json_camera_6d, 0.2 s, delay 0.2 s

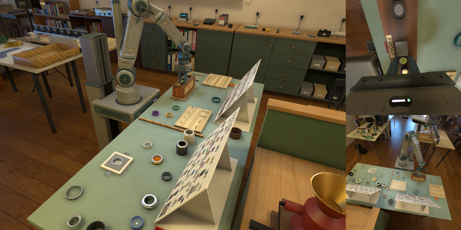R 64 -227 1413, -2 84 55, 91 24 -34, 28. Base. Camera 680, 2 -84 -54
{"arm": {"position": [0.064, -0.227, 1.413], "rotation": [0.420, -0.490, 0.764, 0.907, 0.243, -0.343], "gripper": 0.028}, "base": [0.000, 0.000, 0.000]}

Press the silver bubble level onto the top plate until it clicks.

{"arm": {"position": [0.066, -0.248, 1.361], "rotation": [0.420, -0.489, 0.764, 0.907, 0.244, -0.343], "gripper": 0.028}, "base": [0.000, 0.000, 0.000]}
